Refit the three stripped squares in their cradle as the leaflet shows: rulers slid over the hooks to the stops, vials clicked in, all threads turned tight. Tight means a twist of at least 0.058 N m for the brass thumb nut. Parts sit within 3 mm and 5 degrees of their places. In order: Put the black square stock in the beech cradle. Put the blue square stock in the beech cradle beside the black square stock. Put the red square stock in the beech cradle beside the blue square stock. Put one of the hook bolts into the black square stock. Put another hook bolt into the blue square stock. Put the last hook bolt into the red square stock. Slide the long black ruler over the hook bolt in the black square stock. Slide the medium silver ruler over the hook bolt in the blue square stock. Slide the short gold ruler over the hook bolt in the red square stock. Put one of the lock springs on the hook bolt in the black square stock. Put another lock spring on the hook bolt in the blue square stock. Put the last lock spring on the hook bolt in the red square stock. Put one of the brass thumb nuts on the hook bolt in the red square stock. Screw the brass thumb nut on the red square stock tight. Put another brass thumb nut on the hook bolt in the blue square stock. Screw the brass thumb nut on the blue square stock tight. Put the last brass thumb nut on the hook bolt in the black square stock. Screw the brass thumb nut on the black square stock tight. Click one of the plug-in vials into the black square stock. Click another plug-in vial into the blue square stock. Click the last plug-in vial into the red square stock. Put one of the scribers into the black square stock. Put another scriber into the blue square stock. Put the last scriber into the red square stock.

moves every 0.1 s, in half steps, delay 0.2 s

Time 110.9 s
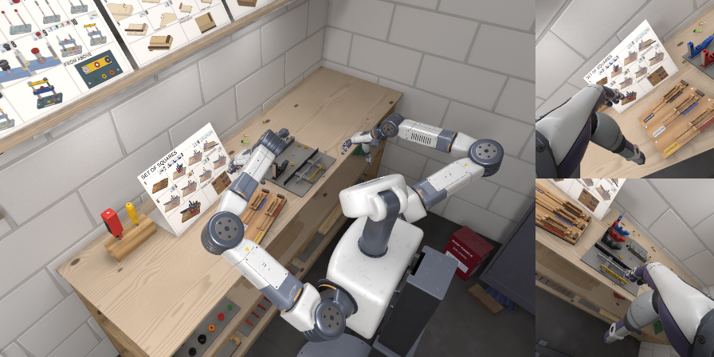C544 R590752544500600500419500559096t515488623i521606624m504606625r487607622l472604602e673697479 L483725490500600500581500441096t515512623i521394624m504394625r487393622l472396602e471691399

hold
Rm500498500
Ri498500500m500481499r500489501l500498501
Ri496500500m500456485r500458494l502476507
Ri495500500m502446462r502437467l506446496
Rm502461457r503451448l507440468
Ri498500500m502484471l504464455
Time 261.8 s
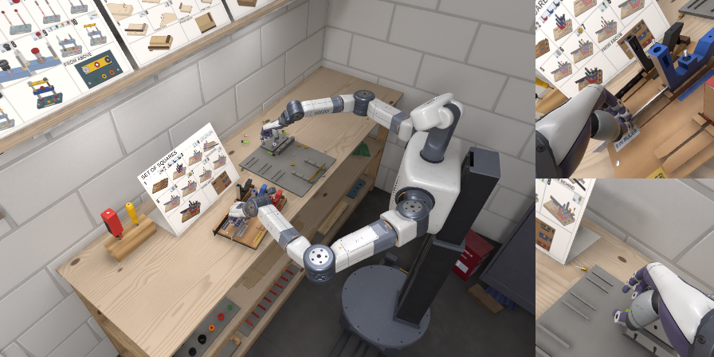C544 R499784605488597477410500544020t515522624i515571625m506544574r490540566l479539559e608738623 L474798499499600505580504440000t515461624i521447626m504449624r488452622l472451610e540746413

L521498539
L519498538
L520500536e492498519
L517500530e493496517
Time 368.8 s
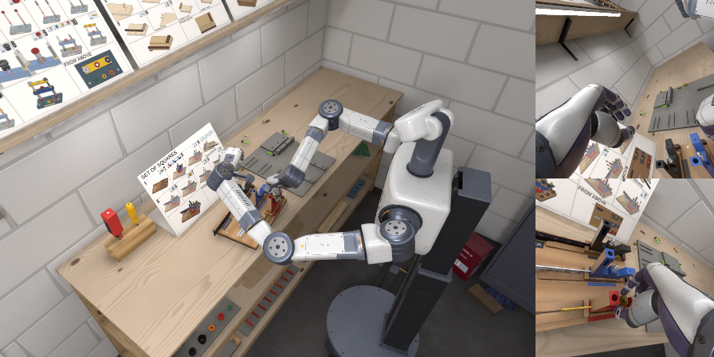C544 R505787521500600500430500571012t515528624i516565625m506544569r490541561l478540555e565714571 L471744527510582557485558420018t515469624i521436625m504437625r488436622l473434610e510737420

R500498498500372500500i499502500m500499504r500499504
R500498500500386500500m500500502l500500502e557480552
R500500500498402500500m500500502r500500502e539464530
R500500502498420502500t500504500i500495500l500500501
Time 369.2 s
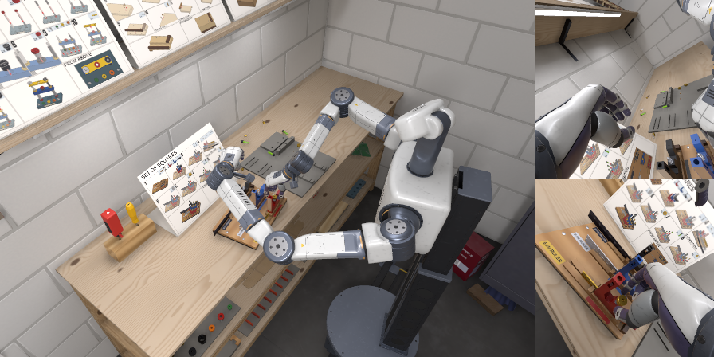C544 R506787521501600501400501495013t515527624i515567625m506543573r490540565l479539558e578710585 L471744527510582557485558420018t515469624i521436625m504437625r488436622l473434610e510737420

R498498502498450502500
R498500500498490502500t500504500
R500500500498538500500t500503500i500496499
R500500500498572500500t500507498i501492498m500500498r500500497l500500498
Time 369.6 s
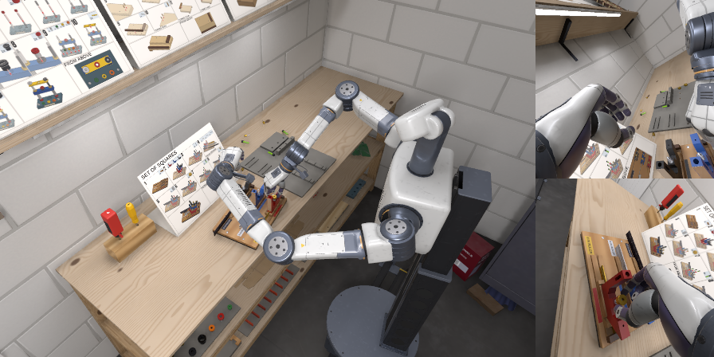C544 R505787521500600501408500461008t515530624i515563626m506543574r490540566l479539559e580706586 L471744527510582557485558420018t515469624i521436625m504437625r488436622l473434610e510737420

R500500500500598500500t500508498m500500497l501500497
R498500500500614500500i501492498m500500497r500500497e446522453
R498500498502624500500m500500497r500500497l501501497
R498500498502630500500t501508498i501492498m500500497
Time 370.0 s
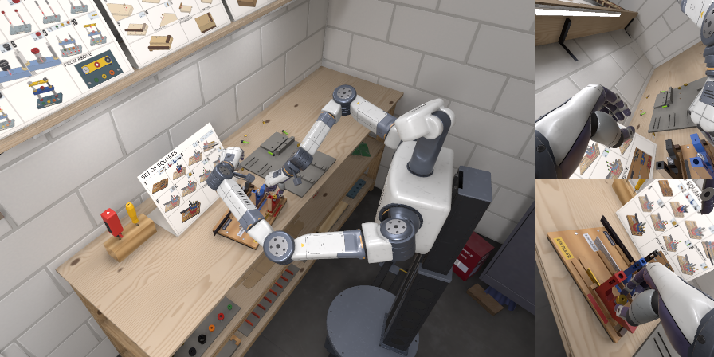C544 R506787521501600499402501518005t515532624i515561625m506543571r491540563l479539557e575711582 L471744527510582557485558420018t515469624i521436625m504437625r488436622l473434610e510737420

R500500498502632500500t501507498i501493498m500500497r500500497l500500498e426524409
R500500498502630500500i501494498m500500497r499500497l500500498
R500500498502610498500t501504499i501497499m500500499r500500499l500500499
R500500498502566498500t500501500i500499500m500500501r500500501l500500501
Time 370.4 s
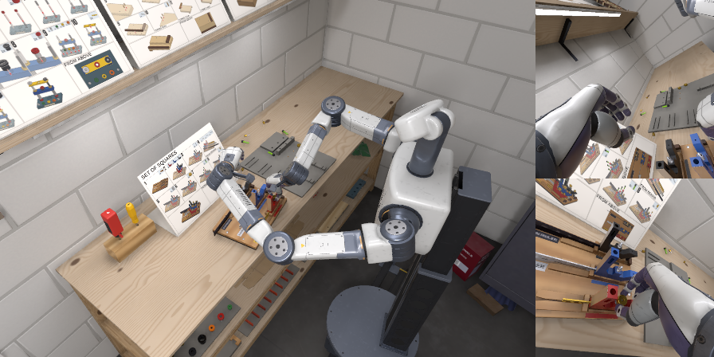C544 R505787521499600499450500587005t515531624i515561625m507543567r490540559l479540554e562716567 L471744527510582557485558420018t515469624i521436625m504437625r488436622l473434610e510738420

R500500500500502498500t500498500i500501500m500500502
R500500500500436498500t500496500i499503500e522476537
R500500502500392500500t501496500i500503500r500500501
R502500500500372500500i500504500e561464585
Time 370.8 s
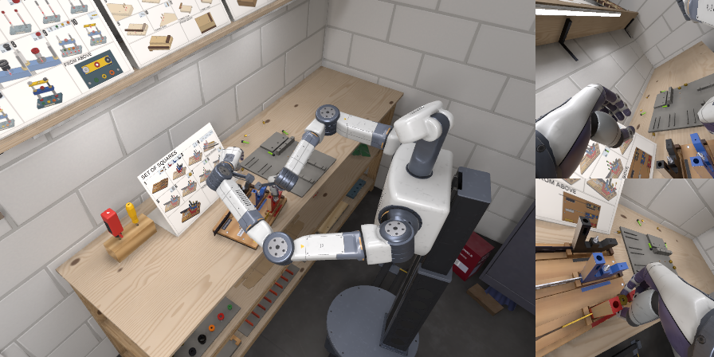C544 R505787521500600500460500592009t514529624i515563625m507543568r491540560l479540555e560717565 L471744527510582557485558420018t515469624i521436625m504437625r488436622l473434610e510737420

R504502501500368500500m500500502r500500502l500500502
R500498500500368500500m500499503l500500503e576476582
R500500500500376500500m500499503r500500502
R500498500498390502500m500500502r500500502l500500502e556476547
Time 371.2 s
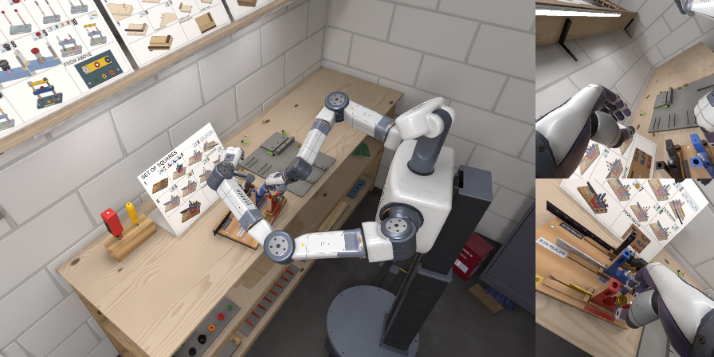C544 R506787521501600501405501530013t515527624i516567625m507543571r491540562l479540556e572712580 L471744527510582557485558420018t515469624i521436625m504437625r488436622l473434610e510736420

R500498500498404502500m500501502r500500502e536460525
R500498500498426502500l500500501
R498498500498458502500m499501502r499500502
Rl500499501
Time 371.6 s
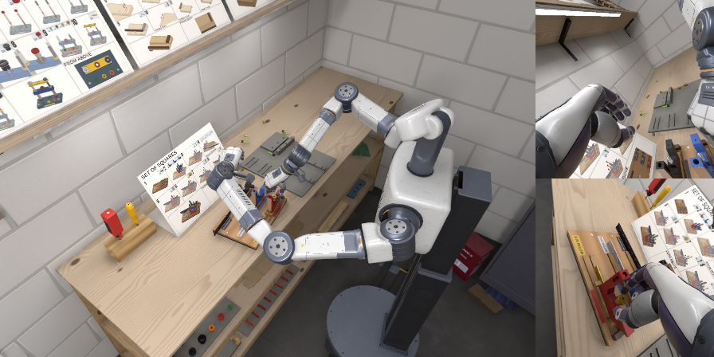C544 R506787521500600501406500466013t515527624i515567626m507543573r491540565l478540558e580706586 L471744527510582557485558420018t515469624i521436625m504437625r488436622l473434610e510737420

hold
R500500502500500500500r500501500
Rl501500500
hold
Rt500504500i500495500
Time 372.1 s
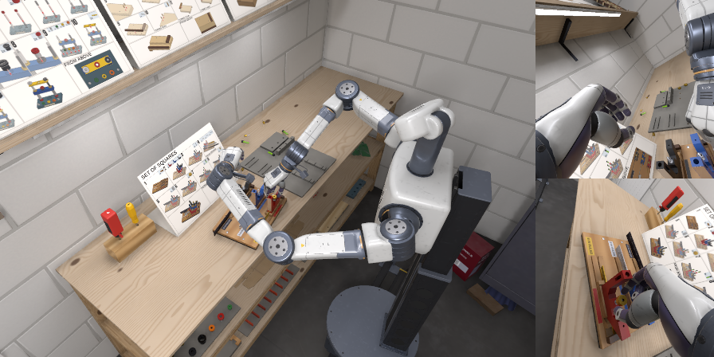C544 R506787521500600500409500460014t515527624i516567626m506544574r490540566l479539559e580705586 L471744527510582557485558420018t515469624i521436625m504437625r488436622l473434610e510737420

R496500501
R493500503500502500500t500504500i500495500
R496500501500528498500i500496499e494520499
R498500500500562498500t501507499i501493498m500500497r500500498l500500498
R500500500500588500500t501508498i501492498r500500497
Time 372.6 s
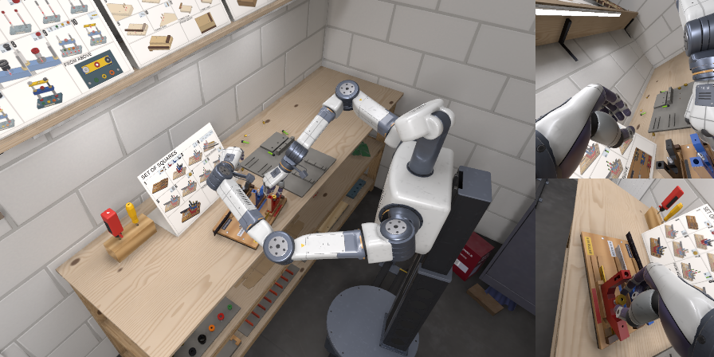C544 R505787522500600500408500461008t515530624i516562626m506544574r490540566l479539559e580706586 L471744527510582557485558420018t515469624i521436625m504437625r488436622l473434610e510737420

R498500500502606502500t501509498m500500497r500500497l501500497e458520465
R498500498502620502500m500500497r500500497
R496500497502628500500t501507498m500500497r500500497l501501498e427516425
R498500498500632500500t502506499i500496499m500500497r500500497l500500498
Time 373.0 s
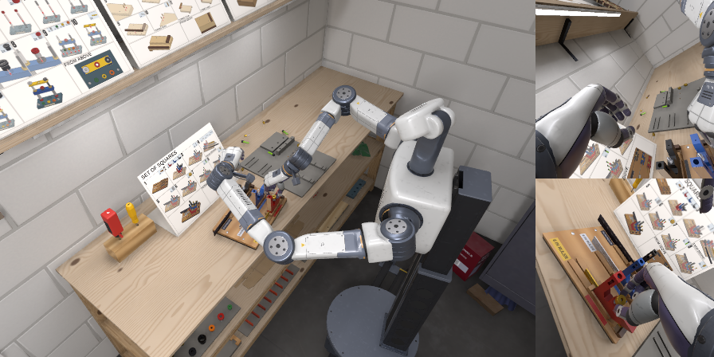C544 R505787522500600500402501520006t515531624i516560625m506544571r490540563l479539557e573711580 L472744527510582557485558420018t515469624i521436625m504437625r488436622l473434610e510737420

R498500498502630500500t502504499i500497499m500500497r500501498l500500498e430522407
R501502496502622498500t501503499i500498499m500500498l500501499
R503500494502582498500t500501500i500499500m500500501r500500501l500500501
R507502495500532498500t500499500i501500500
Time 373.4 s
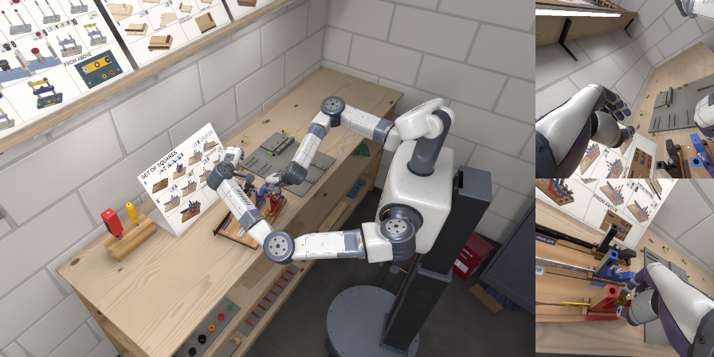C544 R505787522499600499452500588007t514531624i515561626m506544567r490541560l479540554e560716565 L471744527510582557485558420018t515469624i521436625m504437625r488436622l473434610e510737420

R507500497500460500500t500496500i500502500
R504500501500406500500t501495500i500503499e536466556
R502500502500374500500
R502500500500370498500i500503500m500500502r500500502l501500502e565468584
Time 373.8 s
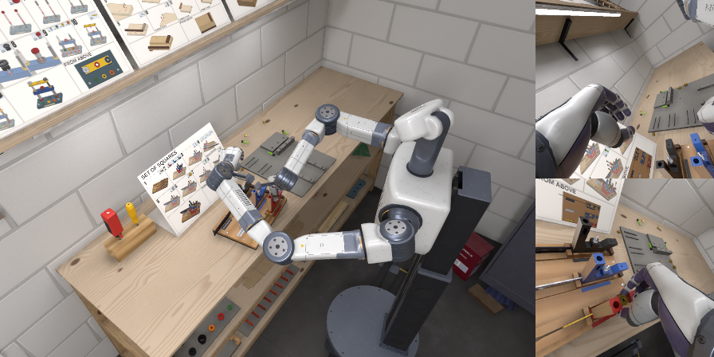C544 R505787521500600500459500591010t514529624i516563626m506544569r490540561l479539555e562715567 L471744527510582557485558420018t515469624i521436625m504437625r488436622l473434610e510737420

R500500500500368500500i499502500r500500503l500500502
R500498500500372500500m500500502r500501503l500499502e572480573
R502500500500384502500m500500502r500500502l500500502
R500498500498398502500m500500502r500500502e543464533
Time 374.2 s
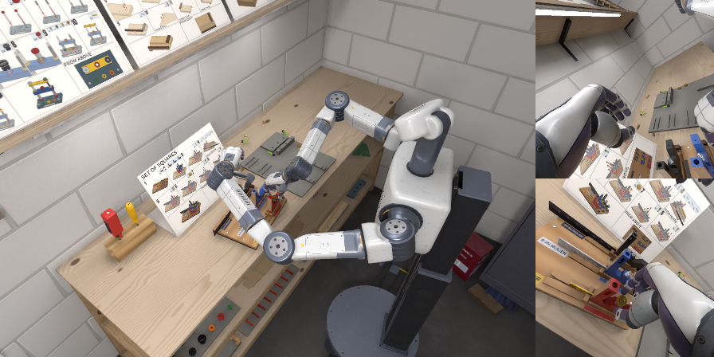C544 R505787521501600500404501528014t514526624i515567625m506544570r490540563l479539557e574711582 L471743527510582557485558420018t515469624i521436625m504437625r488436622l473434610e510737420

R498500500498414502500t501505500i500496500m500499503l500500502
R493498503498444502500
R491498502498480500500t500505500i500496500m500500502
R495500503500528500500t500502500
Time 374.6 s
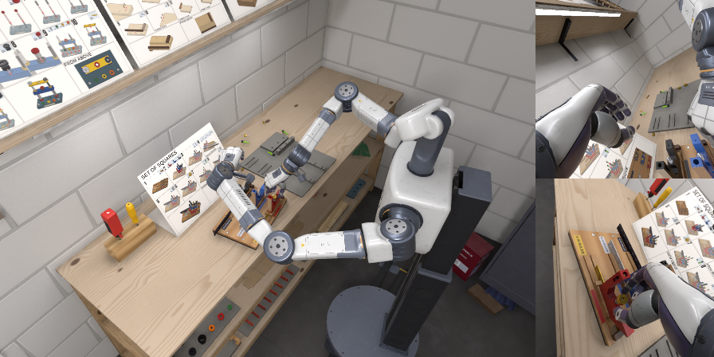C544 R506787521500600501407500464011t515528624i515565625m506543573r490540565l478539559e580705586 L471744527510582557485558420018t515469624i521436625m504437625r488436622l473434610e510737420

R498500502500564500500t501506498i501494498m500500498r500500498l501501498
R500500500500590500500t501507498i501493498m500500497r500500497
R498500500500608500500t501508498i501493498m500500497l501500497
R496500497500624502500m500500497r500500497l501500497e436524441
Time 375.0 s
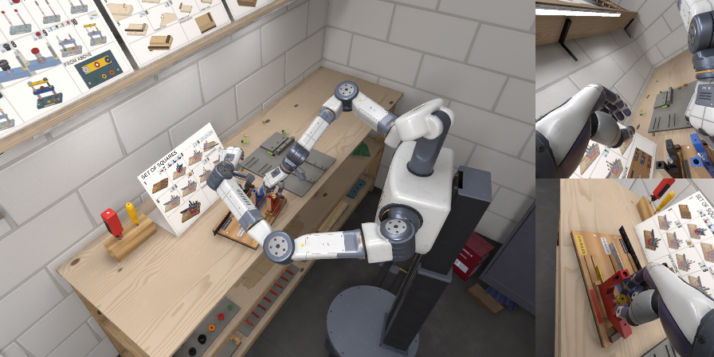C544 R505787522501600500401501485006t515531624i516562625m506543573r490540564l479539559e578708585 L471744527510582557485558420018t515469624i521436625m504437625r488436622l473434610e510737420

R496498497502630502500m500500497r500500497
R497498495502630500500m500500497r500500497l500500498e424520408
R499500496502632500500t503508498m500500497r500500497l500500498
R501500496502622500500t502505499i500496499r500500498
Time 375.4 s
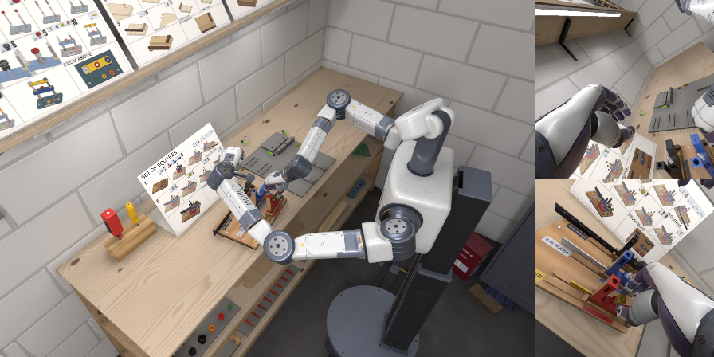C544 R505787522500600499421500561005t514532624i516561625m506544569r491540561l479540555e566713572 L471744527510582557485558420018t515469624i521436625m504437625r488436622l473434610e510737420

R503500496502580498500t501501500i500499500m500500501r500500501l500500501e465524447
R505500495502524498500t500498500i500501500m500500502
R505500497500454500500t500496500i500503500
R504502499500402500500e539468560
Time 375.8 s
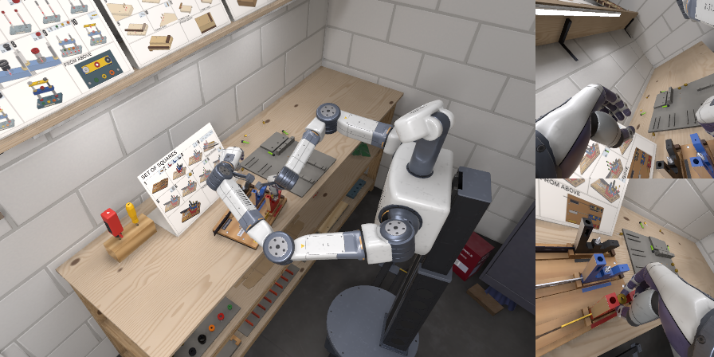C544 R505786521500600500475500597006t513532624i515562625m507544568r491540560l479540554e558717562 L471744527510582557485558420018t515469624i521436625m504437625r488436622l473434610e510736420

R502498502500376500500
R502500502500370500500t501498500m500500502r500500502l500500502e567470584
R500498500500370500500i500501500
R500500500500372500500i499502500m500499503r500500502l500499502e572480573
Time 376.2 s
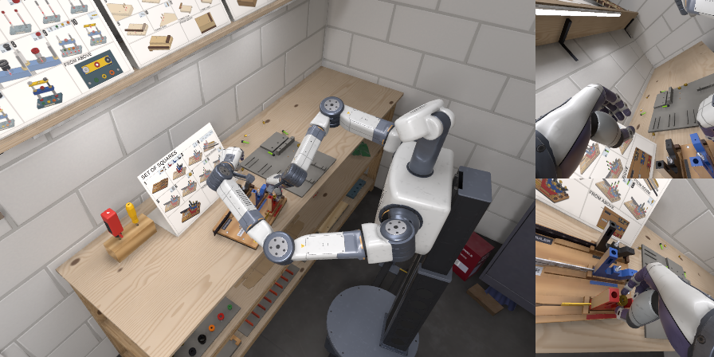C544 R506787521500600500423500564011t513528624i515565625m507544569r491540561l479540555e568712575 L471744527510582557485558420018t515469624i521436625m504437625r488436622l473434610e510737420

R500498500498386502500t501499500m500500502r500500502l500500502
R500498502498402502500i500501500m500500502e543466533
R498500502498416502500t501504500i500496500m500501502r499500503l500500502
R493498503498448502500i500496500
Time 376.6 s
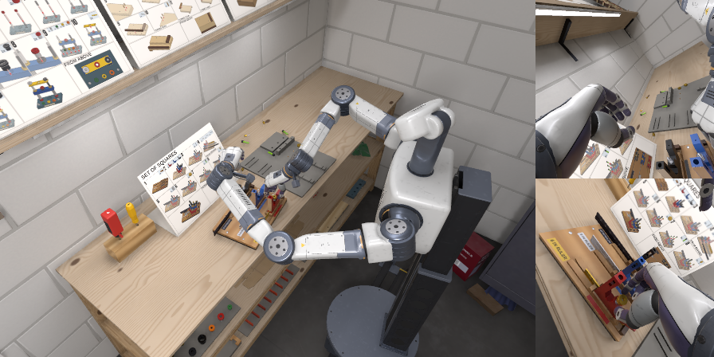C544 R506787521501600501401501489013t514527624i515567625m507543572r491540564l478539558e579708585 L471744527510582557485558420018t515469624i521436625m504437625r488436622l473434610e510737420

R491498502498484500500i500496500
R495500503500532500500t500499500i500499500
R498500502500568500500t501504499i501496499m500500499r500500499l501500499
R498500500500592500500t501506498i501494498m500500497r500500497l501500497
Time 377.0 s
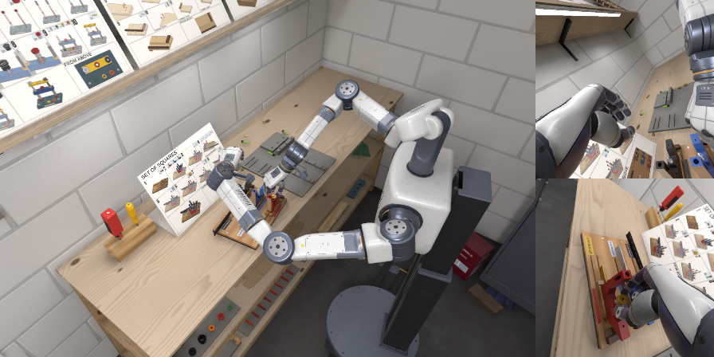C544 R505787522500600500407500462009t515530624i515563625m507544574r490540566l478539560e580705585 L471744527510582557485558420018t515469624i521436625m504437625r488436622l473434610e510737420

R498498498500610500500t501507498i501494498
R498498498500622500500t501506499m500500497r500500497l501500497e435518437
R498498498502630502500t501506499m500500497r500500497
R498500498502630500500m500500497l501501498e425522410
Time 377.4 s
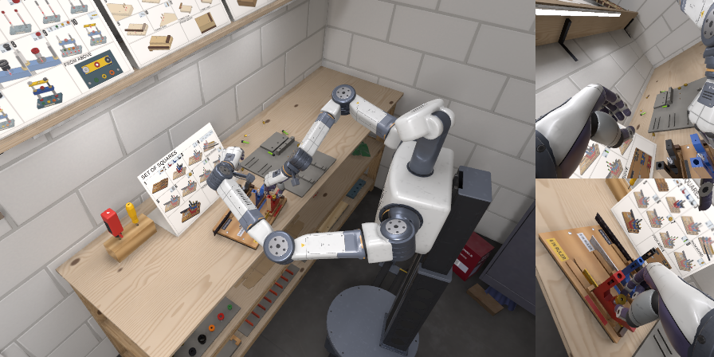C544 R505787522501600500403501524006t515531623i516561624m507544571r490540563l479539557e572710579 L471744527510582557485558420018t515469624i521436625m504437625r488436622l473434610e510737420

R498500498502632500500t502507499m500500497r500500497l500500498
R500500498502618498500t502504499i500497499m500500499r500500499e445530416
R505500495502574498500t501501500i500499500m500500501r500500501l500500501
R505500495502518498500t500498500i500501500m500500502
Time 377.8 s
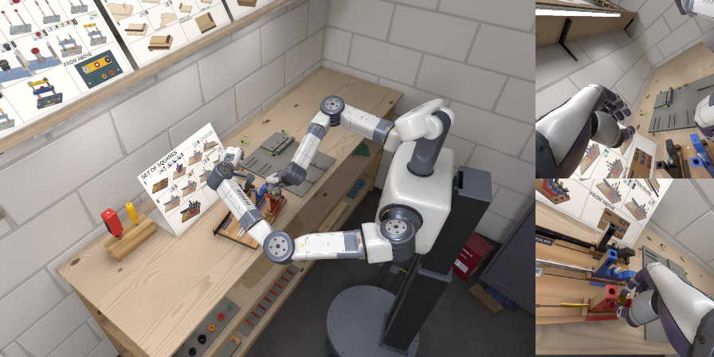C544 R505787522499600499455500589006t514531624i516561624m507544567r490540560l479539554e560716564 L471744527510582557485558420018t515469624i521436625m504437625r488436622l473434610e510737420

R504500499500448500500t500497500i500501500
R502500500500400500500e541468563
R504498503500374500500
R502500500500370500500e567470584
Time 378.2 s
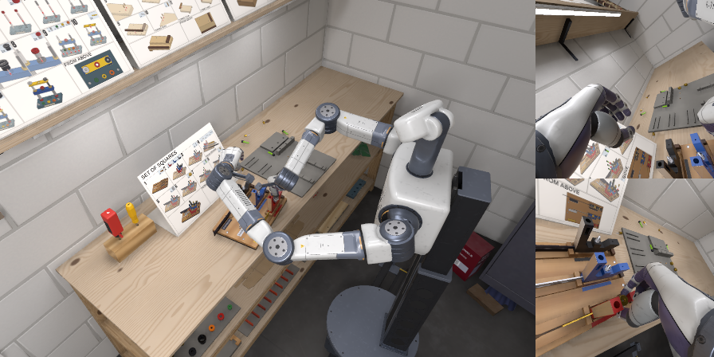C544 R505787521500600500455500589009t514529624i516563625m507544569r490540561l479540555e562714567 L471744527510582557485558420018t515469624i521436625m504437625r488436622l473434610e510737420

R502500500500368500500
R500500500500372500500t501499500i500502500m500500502r500500502l500500501e572480573
R500500500498388500500t501498501i500503501l500499502
R500500500498402500500m499500502r500500502e538464528
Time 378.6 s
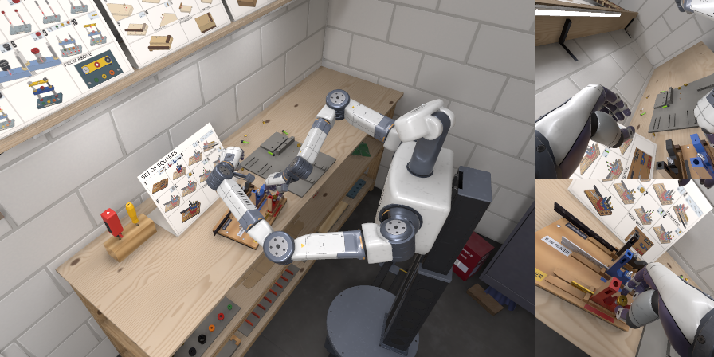C544 R505787521501600501403500524010t514529624i516563625m507544569r490540561l479540556e575709582 L471744527510582557485558420018t515469624i521436625m504437625r488436622l473434610e510737420

R498498502498418502500t501504501i500497501m499499504r500501503l500500503
R493498503498450502500t501505499i500496499m499499502
R491498504498488502500t500502500i499497500m500500502r500500502
R495502503500536500500t500503499i500496499l501500500
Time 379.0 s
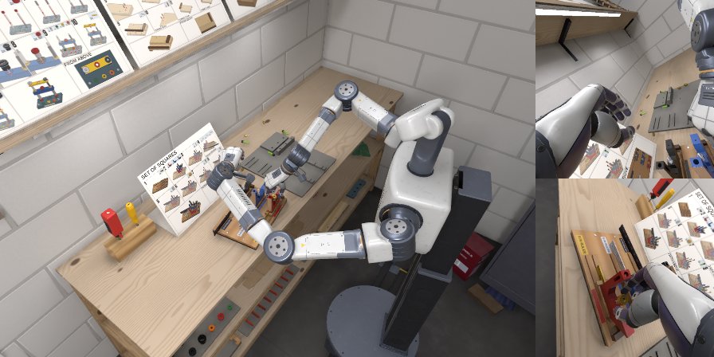C544 R506787521500600501407501463009t515529625i516564626m506543573r490540565l478539559e580704585 L471744527510582557485558420018t515469624i521436625m504437625r488436622l473434610e510737420

R500500502500570500500t500508498i501493498m500500498r500500498l501500498
R500500500500594500500t500509498i501491498m500500497r500500497
R498498500500612502500t501509498m500500497r500500497l501500497e451522458
R496498497500624502500i501493498m500500497r500500497
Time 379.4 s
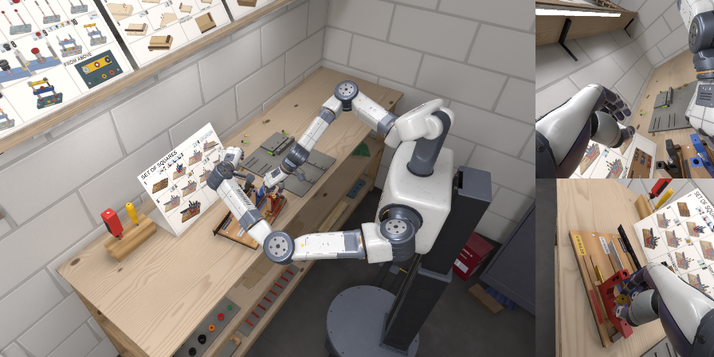C544 R505787522501600500401501488006t515531624i516561625m506543573r490540565l479539558e577708584 L471744527510582557485558420018t515469624i521436625m504437625r488436622l473434610e510737420

R496500497502630500500t502506498i501495498m500500497r500500497l500500498e424520418
R498500498502632498500t502505499i501497499m500500497r500500497l500500498
R500500498502632498500t502503499i500498499m500500497r500501498l500501498e434528408
R503500496502614498500t501502500i500498500m500500499l500500499
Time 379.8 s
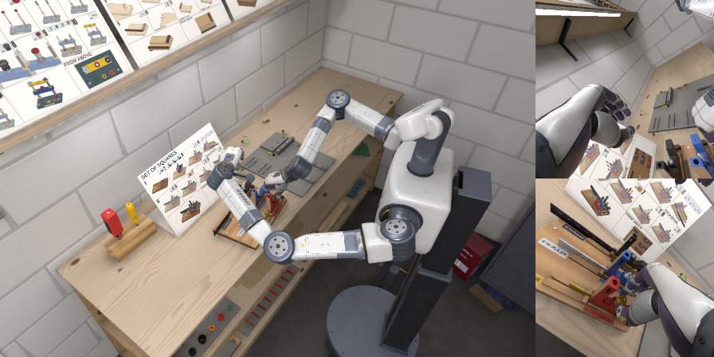C544 R505787522500600499424501565006t514531624i516561625m506544569r490540561l479539555e565712571 L471744527510582557485558420018t515469624i521436625m504437625r488436622l473434610e510737420

R505500495502570498500t500501500i500499500m500500501r500500501l500500501
R505498495500508498500t500498500i500501500m500500502
R504500499500442500500t500496500i500502499e522480537
R502500500500394500500t500496500i500503499
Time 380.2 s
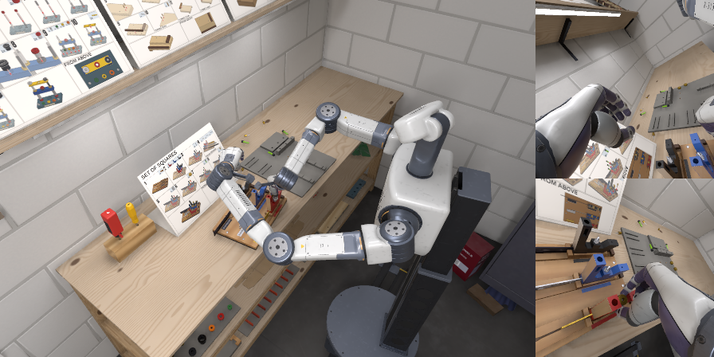C544 R505787521500600500476500597007t514531624i515562626m506544568r491540560l479540555e558716561 L471744527510582557485558420018t515469624i521436625m504437625r488436622l473434610e510737420

R502500502500374500500i500503500m500500501r500500501l500500501e560464583
R504502501500370500500t501499500i500503500m500500502r500500502l500500502
R500500500500368500500m500500502r500500503l501499502e576476584
R500498500500372500500i499501500m500500502l501499502
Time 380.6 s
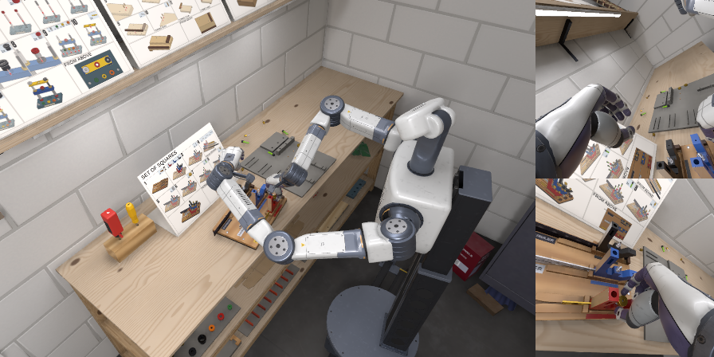C544 R505787521500600500421500561013t514527624i516565625m506544570r491540562l478540556e568711575 L472744527510582557485558420018t515469624i521436625m504437625r488436622l473434610e510737420

R500498500498390502500m500500502r500500502l500500502e557478552
R502500500498402502500m500500502r499500502e536464525
R500498502498422502500m500500502l500500501
R496498501498454502500r500500501
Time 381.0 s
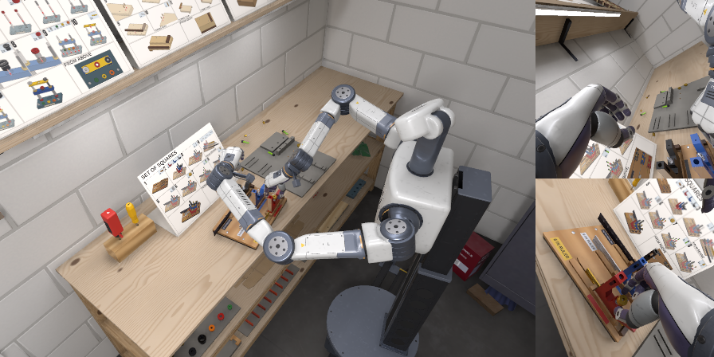C544 R506787521501600501401501487013t515527624i515567625m507544572r491540565l479539558e579706585 L471744527510582557485558420018t515469624i521436625m504437625r488436622l473434610e510737420

R496498501
hold
R500498502500500500500
hold
